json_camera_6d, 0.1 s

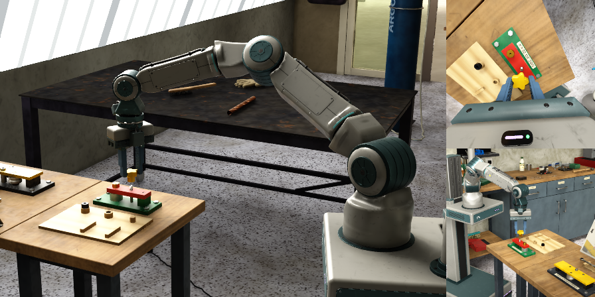R -236 57 1910, -1 96 29, 82 -16 55, 34. Camera 734, 1 -95 -30
{"arm": {"position": [-0.236, 0.057, 1.910], "rotation": [-0.570, -0.247, 0.784, 0.821, -0.160, 0.547], "gripper": 0.034}}

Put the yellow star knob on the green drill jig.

{"arm": {"position": [-0.237, 0.059, 1.923], "rotation": [-0.640, -0.243, 0.729, 0.769, -0.186, 0.612], "gripper": 0.022}}
